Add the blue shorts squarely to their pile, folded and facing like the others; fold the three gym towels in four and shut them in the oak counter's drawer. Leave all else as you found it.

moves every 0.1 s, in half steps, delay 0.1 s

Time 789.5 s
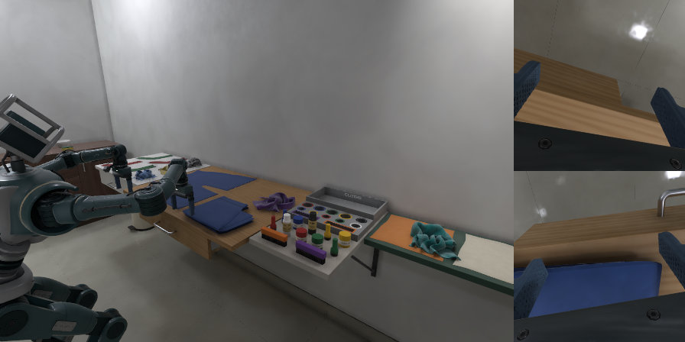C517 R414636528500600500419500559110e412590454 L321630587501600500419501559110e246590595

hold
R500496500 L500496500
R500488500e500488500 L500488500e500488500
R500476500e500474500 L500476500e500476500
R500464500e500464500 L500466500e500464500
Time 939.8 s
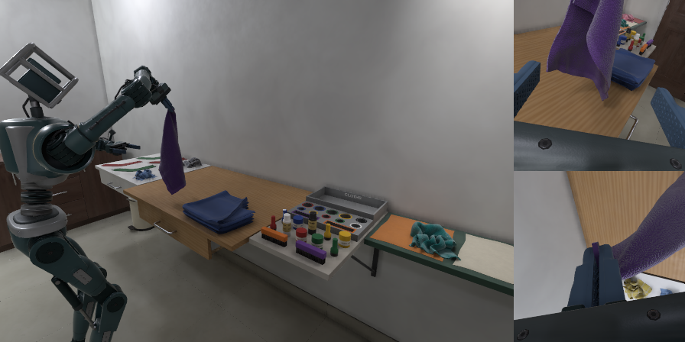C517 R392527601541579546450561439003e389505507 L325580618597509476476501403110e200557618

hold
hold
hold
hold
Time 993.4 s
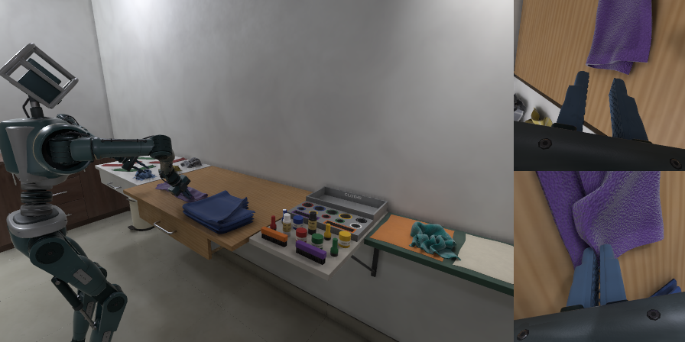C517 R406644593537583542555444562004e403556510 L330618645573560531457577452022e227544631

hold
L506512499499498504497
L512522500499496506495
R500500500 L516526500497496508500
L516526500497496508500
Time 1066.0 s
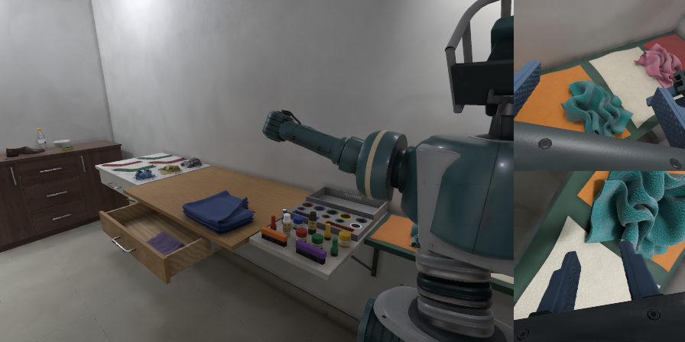C517 R673628445491586551485448584040e733552376 L636577483592537514515500401109e516531462

hold
hold
R499506510496512499500
R497514520490522501500
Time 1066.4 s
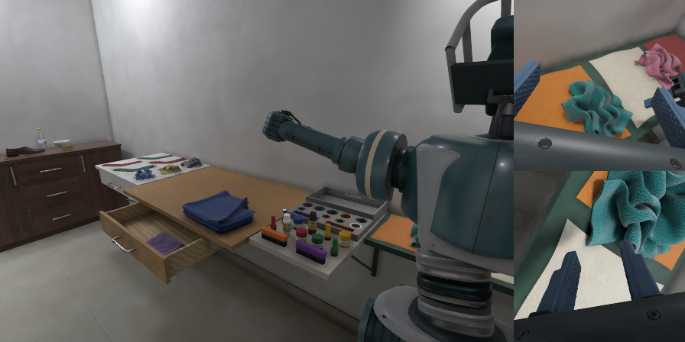C517 R673630446493585552488447584040e733555376 L636577483592537514515500401109e516531462

R497516524488526502500
R498516524488526500503
R499516520490528501500
R500516516490528501500
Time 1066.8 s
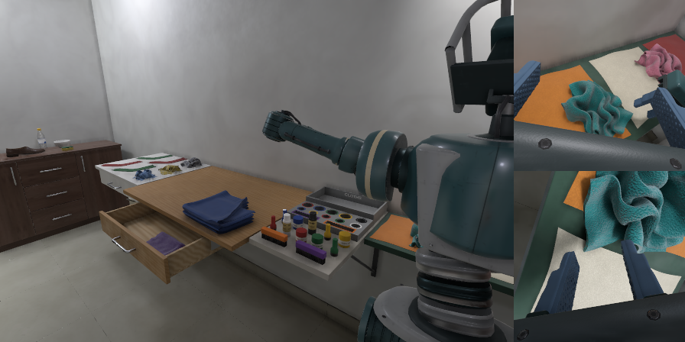C517 R672634451502589545506455589043e728558383 L636577483592537514515500401109e516531462

R500518514488526500500
R500518512490526503500
R501518508490526503500
R503518505490524501500e480504523
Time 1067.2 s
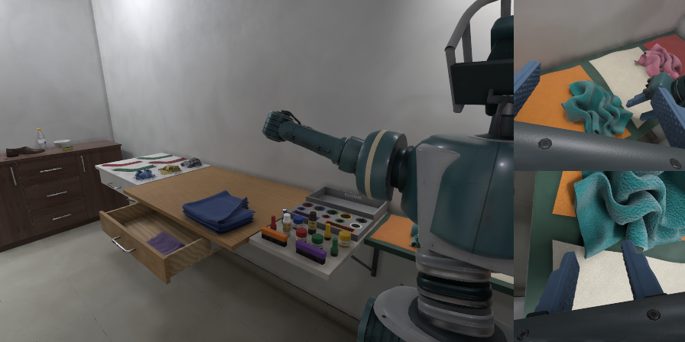C517 R672638454509593537525462589043e724561390 L636577483592537514515500401109e516531462

R503518505494516499500e486506516
R501518504
R499518504
R501518504
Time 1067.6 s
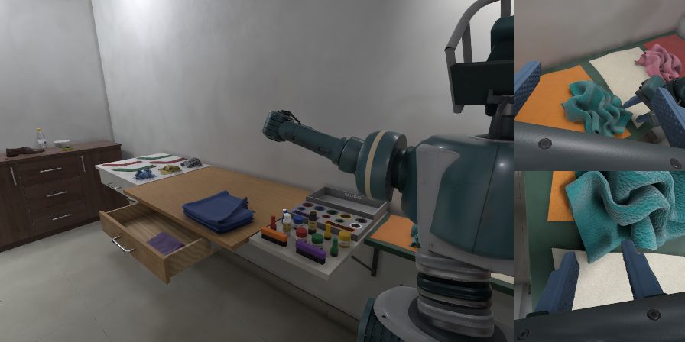C517 R672642455512594532533466588043e721564393 L636577483592537514515500401109e516531462

R502520502
R502520500
R500512500
hold
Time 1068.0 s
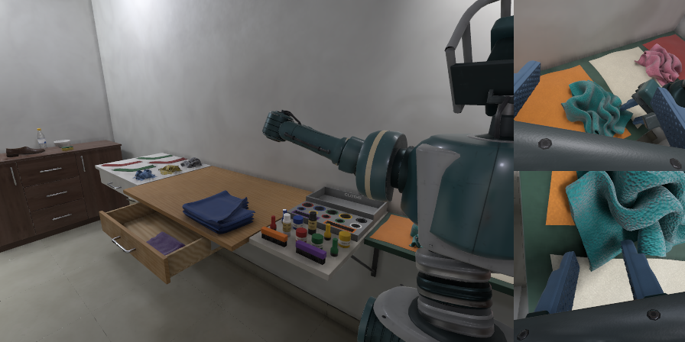C517 R673645455512594532533466588043e720566393 L636577483592537514515500401109e516531462

hold
hold
R502502502
R501504504500500502495
R499504504
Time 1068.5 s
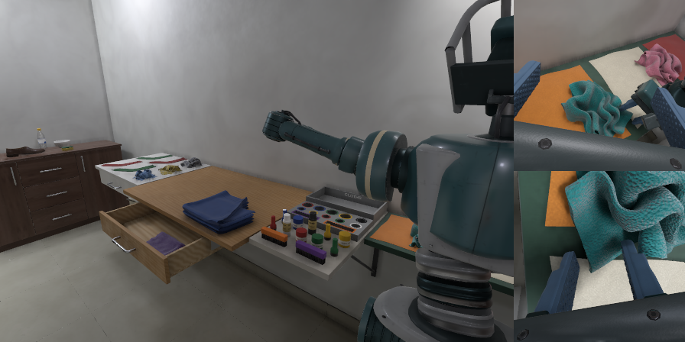C517 R673646455512594532533466588043e720566393 L636577483592537514515500401109e516531462

R502504502500500500493
R502504502
R502504502500500500494
hold
